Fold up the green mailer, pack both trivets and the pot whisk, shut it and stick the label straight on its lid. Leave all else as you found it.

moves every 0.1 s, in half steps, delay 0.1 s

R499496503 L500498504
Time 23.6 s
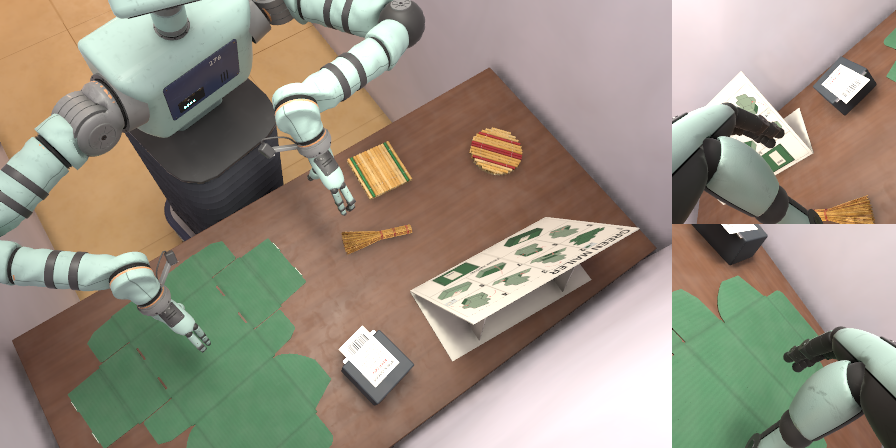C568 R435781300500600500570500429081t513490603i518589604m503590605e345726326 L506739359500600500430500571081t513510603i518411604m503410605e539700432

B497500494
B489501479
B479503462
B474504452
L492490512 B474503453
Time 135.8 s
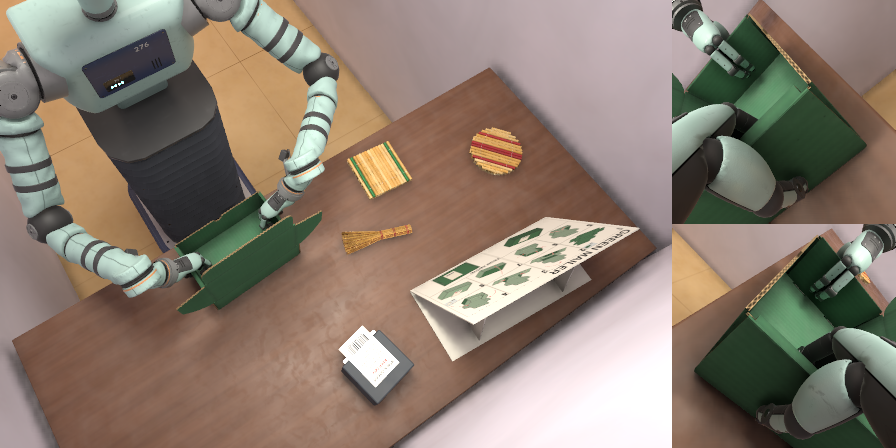C568 R427809339500600500584500554014t513525605i518552605m503552605e348784358 L473809374500600500574500567009t513470602i518450604m504446604e500772460

L501498502t501489496i500508497m500504499
Rt500504499 Lt501487495i500510496m500504499
Lt502486495i500511496m500504499
Lt502485494m500504499
Lt502483493i499512495m500505498
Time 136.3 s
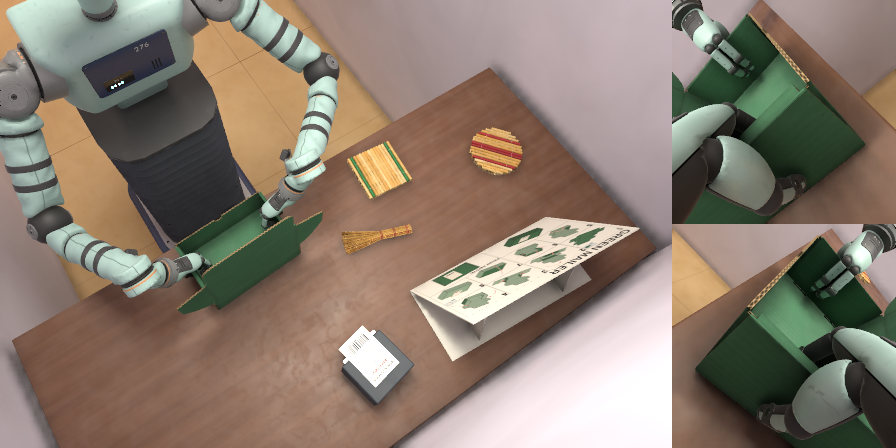C568 R427809339500600500584500554013t513526604i518552605m503552605e348784358 L473810375500600500574500567005t513468602i518452604m503450603e500772460

Lt502481492i499513495m500506498
Rt500503500 Lt502480492i499514495
Lt503479491i499515494m501507498
Rt500504500 Lt503477490i499516493m501508497
L499498503t502484494i501511496m500505498
L499504503t501496499i502503499m499501499
L498510501t501500500i501499500m499499500
Rt501502499 L498520501i500499500m500499500
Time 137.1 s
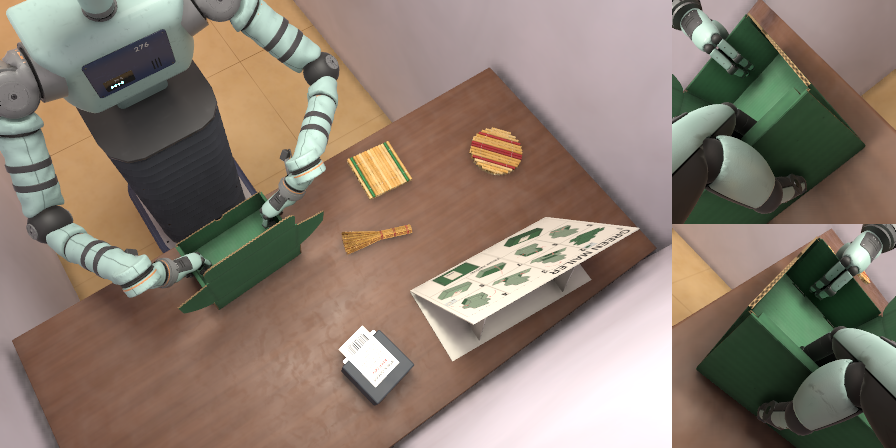C568 R427809339500600500584500554011t512528605i518552605m503552605e348784358 L473810375500600500574500567005t512469603i517453605m503451604e500772460

L498528501
L499524503
Rt501502499 L499520503
L501524502t501496499
Rt501501499 L501526504t501496498
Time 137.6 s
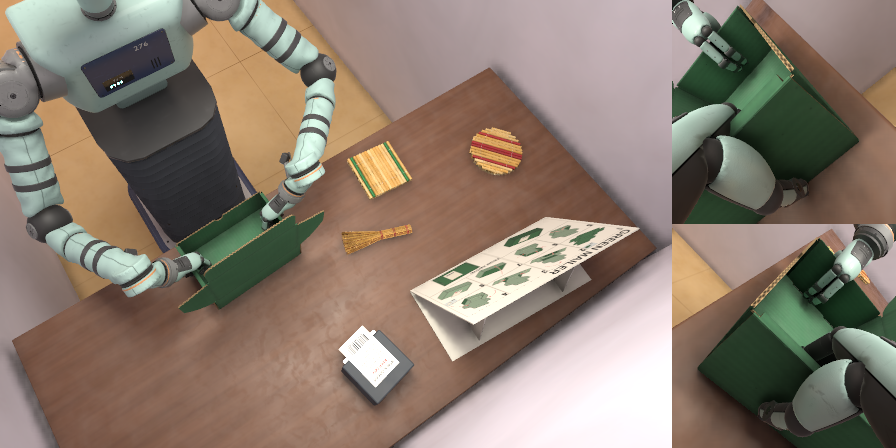C568 R427809339500600500584500554011t513528604i518552605m503552605e348784358 L473814375500600500574500567009t512472604i517452605m503450604e499774460

L501526504t501495498m500501500
Lt501494498
Rt501501500 Lt501493498
hold
Lt501492498
Rt501500500 Lt501491498
Lt501500501i501502501m500501502
L501524504t501502501i501503501m500503502
L501522504t501502501i501504501m500504501
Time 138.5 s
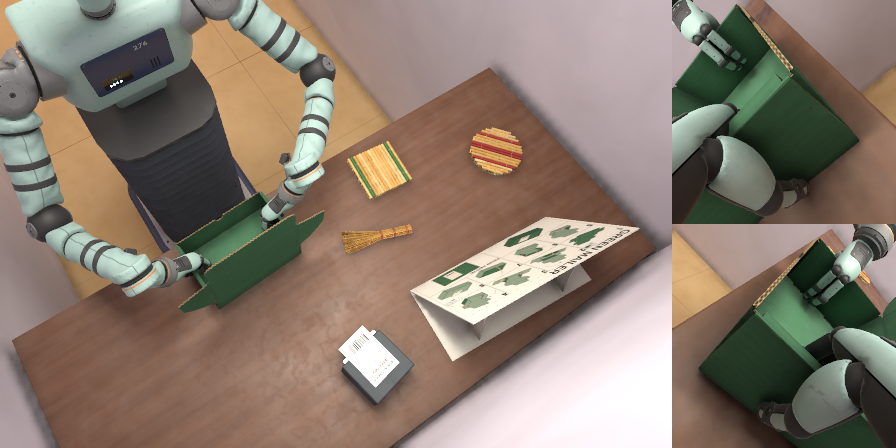C568 R427809339500600500584500554012t513527604i518552605m503552605e349784358 L473814374501600500574500567009t512473604i517452605m503451605e499774460

Rt500501500 L502520506i500499500m500506500
Rt499500500 Lt500496499i500502499m500501499
L503518507t502484495i499509496m501504497
L505516507t503473490i499516493m501507496
L504514505t504469486i498520490m501510495
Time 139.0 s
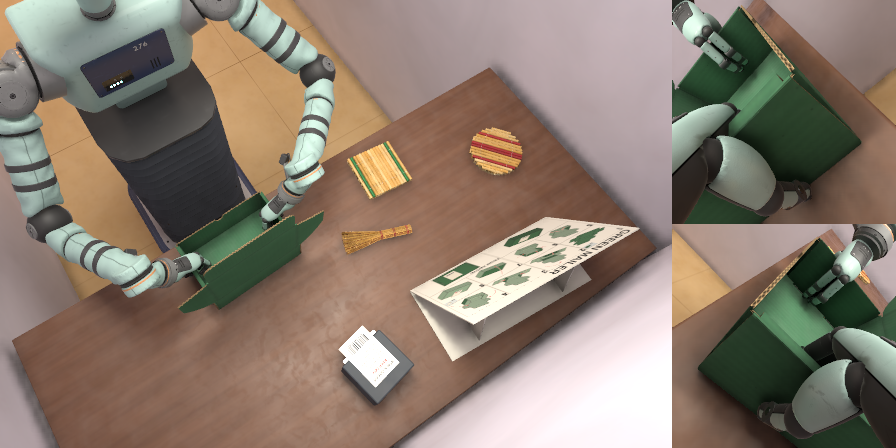C568 R427809339500600500584500554012t513527604i518552605m503552605e349784358 L472814374500600499574501567007t512474604i517455605m503454605e499774460

L502512506i499518490
Li499519490
R501498502
L502516506
L502520506
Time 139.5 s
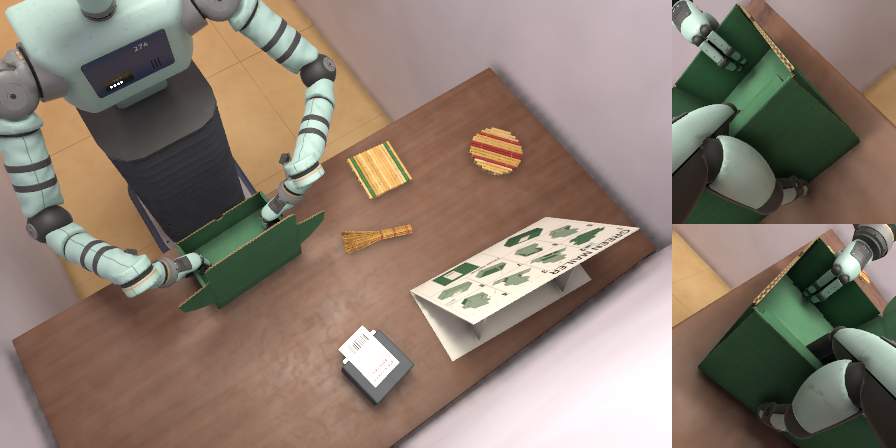C568 R427809339500600500584500554012t513527604i518552605m503552605e349784358 L473814374500600500574500567004t512472604i518457605m505455604e499774460

L502522506
L502524506
hold
hold
Rt500495500i500505500m500505500 Lt503480492i499512494m499506497
Rt500493500i500507500m500507500 Lt501495499i500503499m500501500
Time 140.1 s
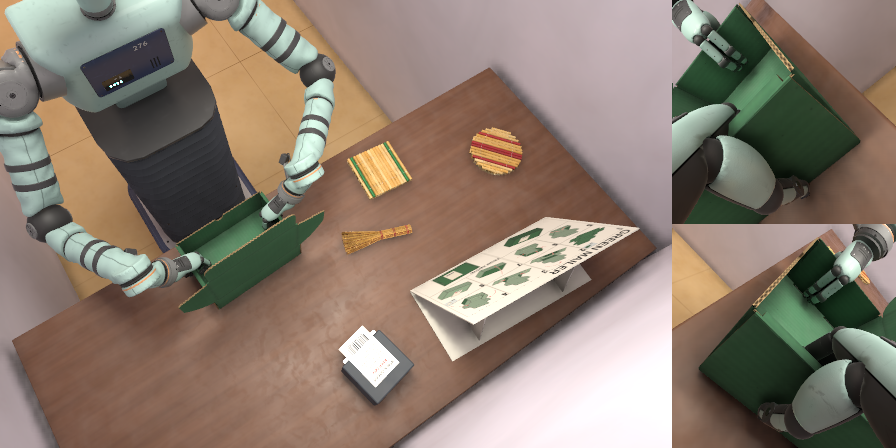C568 R427809339500600500584500554012t513527604i518552605m503552605e349784358 L472814374500600500574500567003t512473604i518457605m505456604e499774460

Lt500501500i500499500m500499500
L504524505t500501500i501498500m500498500
Lt500501500i500497501m501498500
Lt500501499i500496500m501497500
Lt500503499i500494501m501495500
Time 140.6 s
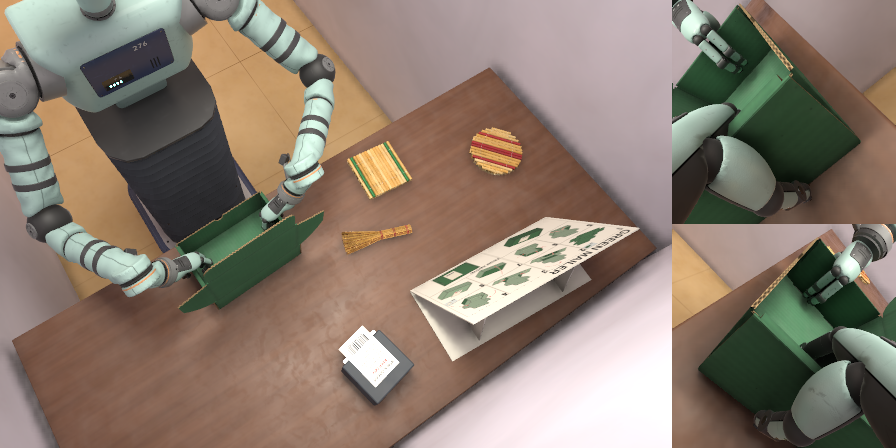C568 R427809339500600500584500554025t513521604i518559605m503559605e349784358 L472814374500600499574500567008t512476605i517457604m505454604e499774460

Li500493501
R502490499 L505518507t500501500i501492502m500495501
R500466500 L507508506500502500500t500499500i501492502
R501440502 L506498504i501493502e496504501
R501420502500498500500 L503486503i500494502
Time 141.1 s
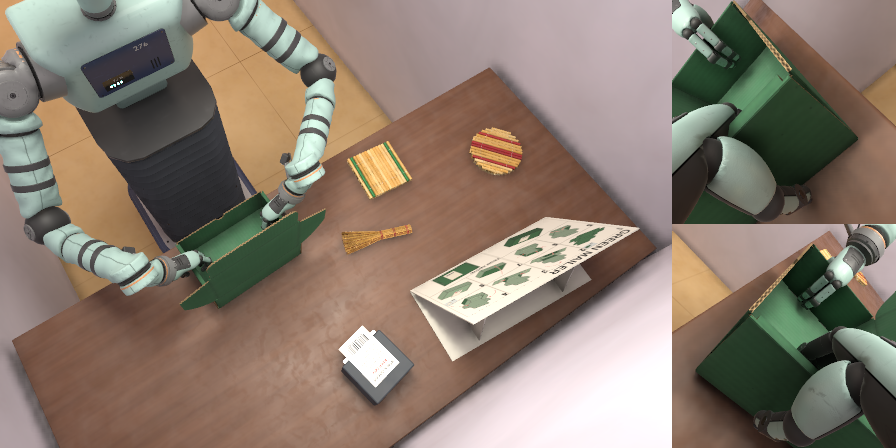C568 R427804339500600500584500554026t513520604i518559605m503559605e348782357 L473814375501600500575500566015t512477604i518452604m505449604e499774460

R508416505t500503500i500498500m500496500 L501480502m500501500
R532440516497498499500t500504500i500497500m500495500e533474481 L499484503t501498501m499500501
R561466526494496496500i500497500m500495500e560488500 Lt501496501i500505500m498502501
R590482534493496494500t500503500i500497500m500495500e582492511 Lt501495500i500507499m498504500
R608490540492496495500t500503500i500497500m500495500e594490522 Lt501494500i500508499m499505500
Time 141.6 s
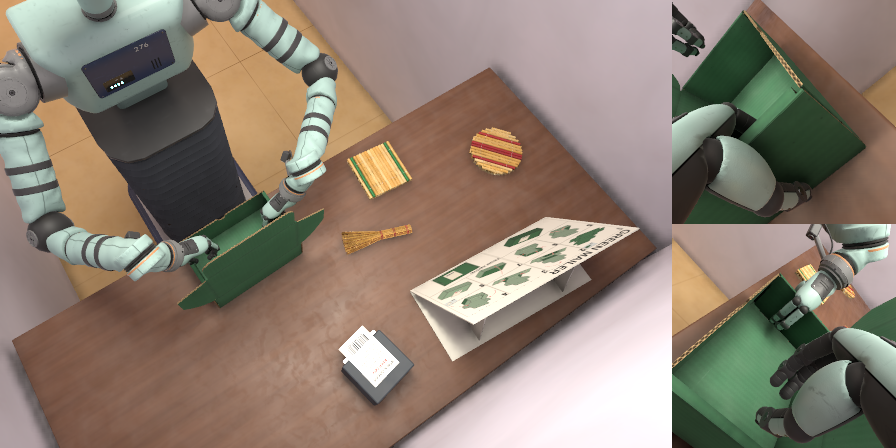C568 R438789342502600497583500556018t513524604i518556605m503554605e355775350 L473811375500600500575500566013t512475605i518450606m504449605e500773460

R615494542491494493500i500497500m500495500e599486528 Lt500494500i500507500m500505500
R613494542491494493500t500503500i500496500m500495500e591476525 Lt500498500i500501500m500501500
R598496542491496493500t500503500m500495500e570464509 Lt501495498i499503498m500501499
R583500539493498494500t500503501i500496501m500495500e553456499 Lt501490496i499505497m500502498
R568506538496498495500t500503501i500496501m500495500e542458499 Lt501489496i499507497m500503498
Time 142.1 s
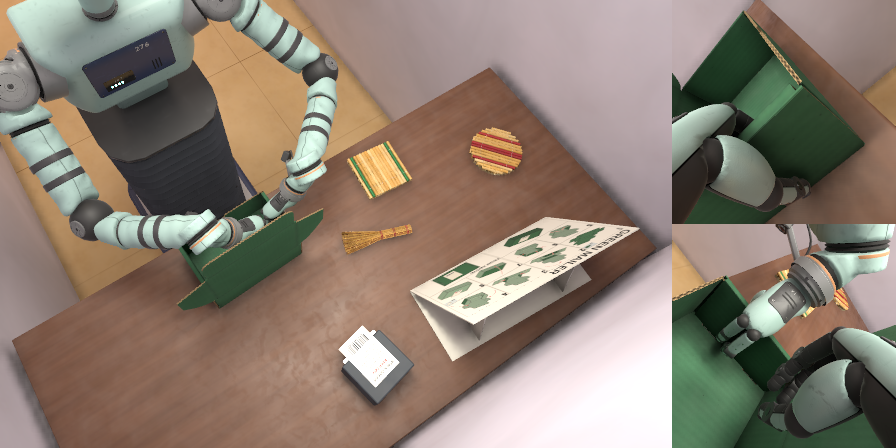C568 R467788353507599490580501560008t513528604i518551605m503546605e379768355 L474811375500600500575500566007t513472605i518454605m503452605e499773460

R556510539t500504500i500495500e537466503
R545512532t500506500i500493500e533474507 Lt501489497i500508498m501504499
R532510526t500506500 Li500508497
R515504516t500502499i500497499
Rt500506498i500495498m500498499
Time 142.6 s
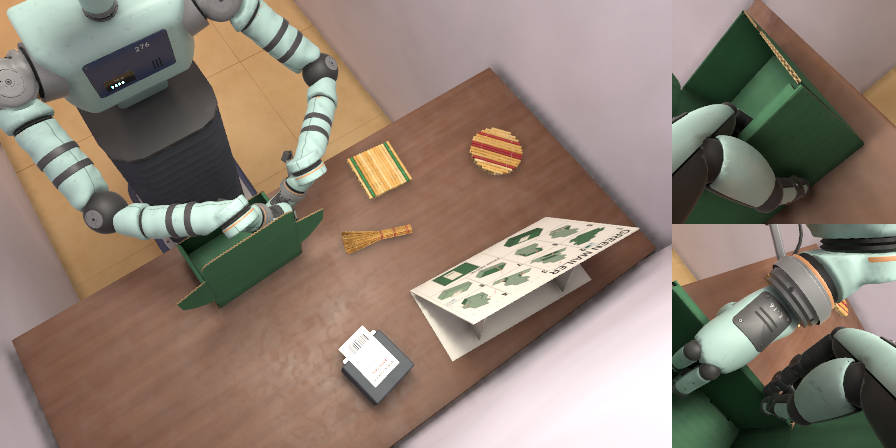C568 R481791362508599489579501561000t513534605i518544606m503542605e389760356 L474811375500600500575500566005t512471604i518455605m504453605e500773461

Rt501510496i499493497m500497498
Rt500506498i499495499m500498499
Rt501504499i499497499m500499500
Rt501503499
hold
R496498500i500497499
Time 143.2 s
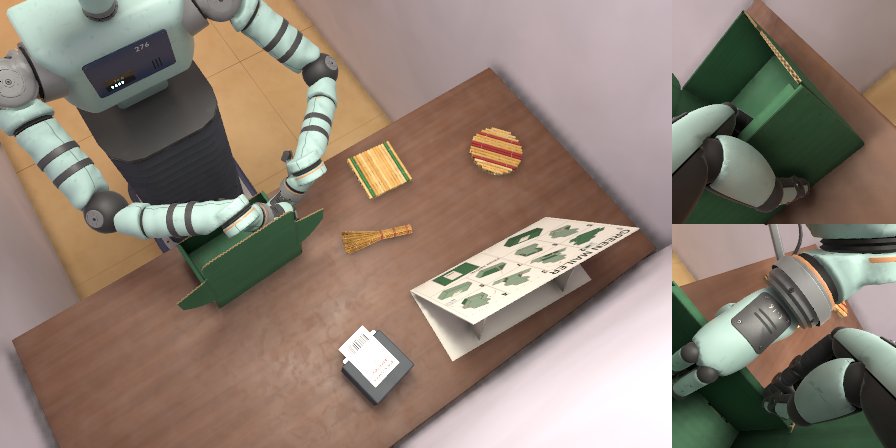C568 R481791362508599489579500561000t512535604i517543606m503541605e389760357 L474811375500600500575500566005t513472604i518455605m504453605e499773461

hold
R496496501
R496496501i500497499
hold
R501502504500502500500
R508510505
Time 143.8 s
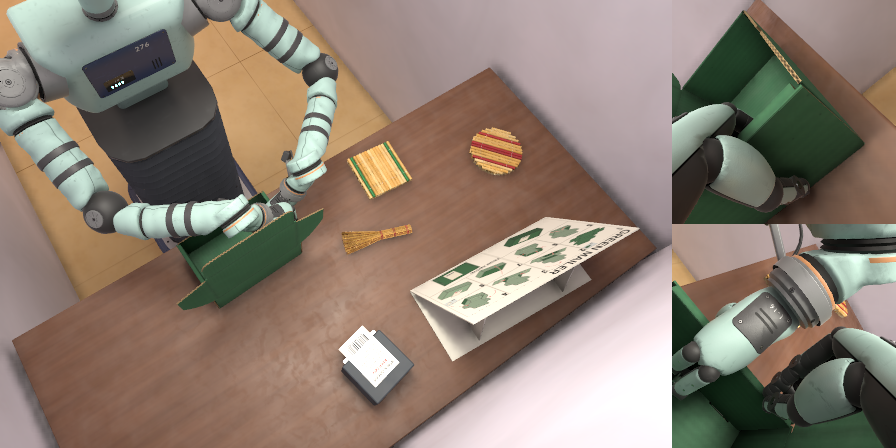C568 R481791362508599489580500561000t512535604i518543606m503541605e389760356 L474811375500600500575500566005t513472605i518455605m504453605e499773461

R508514505500502500500
R501514504
R496514501t500503499
R496520500
R496522500
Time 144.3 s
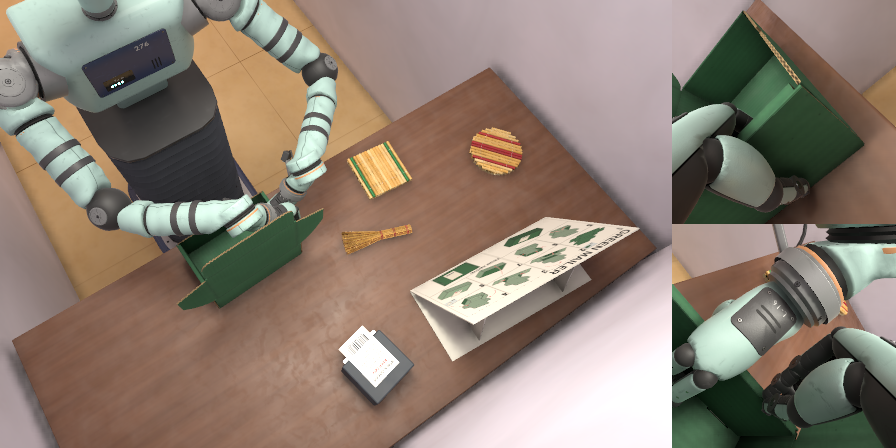C568 R483793363509599489580499560000t512534605i517540605m503541605e390761358 L474811375500600499575500566005t512471604i518455605m504453605e499773460

Ri501501500
hold
Lt503489497m500504498
R492520497t501504498
hold
Ri500502501 Lt502488496
R490508497 Lt503480491i498513494m500507496
